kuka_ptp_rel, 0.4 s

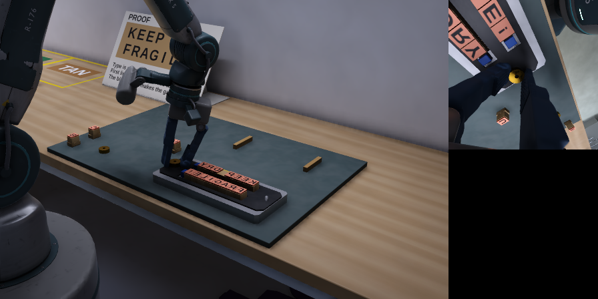R joints 2 21 123 12 47 -56, 430 23 47, -16 16 -98, -69 69 22, 22. Torso joints 125. Base. Camera -260 -699 523, 70 58 -41, 64 -77 1

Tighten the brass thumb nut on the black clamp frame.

PTP_REL {A1 1.71, A2 -2.93, A3 5.20, A4 8.95, A5 -9.89, A6 37.61}
GRIP(0.0)
